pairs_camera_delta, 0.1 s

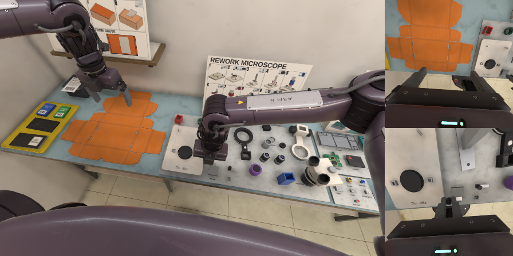R 61 131 620, 0 58 82, 99 13 -9, 12. L -278 -97 557, 0 57 82, 99 14 -10, 110. Base. Camera 666, 0 -57 -82

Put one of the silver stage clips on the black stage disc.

R: position x=-50 y=-24 z=+9 rotation rx=+0.2 ry=-0.2 rz=+0.2 grip=-12 | L: position x=+0 y=+0 z=+0 | base forward=+0 left=+0 turn_left=+0.0
